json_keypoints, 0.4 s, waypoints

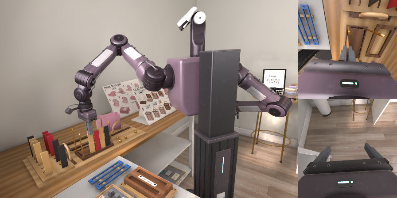R 323 -478 -6, 40 -55 -73, -81 -59 0, 110. L 165 559 145, 0 0 -100, 88 48 0, 5. Base. Camera -721 499 542, 92 -28 -27, -31 -95 -6
{"right": {"points": [274.2, -411.4, 81.9, 375.1, -439.5, -5.6, 270.0, -516.1, -5.6]}, "left": {"points": [165.1, 559.3, 265.3, 176.2, 564.6, 145.3, 154.2, 552.8, 145.4]}, "base": [0.0, 0.0, 0.000]}

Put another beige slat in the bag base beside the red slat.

{"right": {"points": [274.1, -411.1, 82.1, 375.0, -439.3, -5.5, 269.9, -515.8, -5.5]}, "left": {"points": [165.4, 559.0, 253.0, 174.4, 563.1, 133.0, 156.8, 553.6, 133.0]}, "base": [0.1, 0.0, 0.000]}
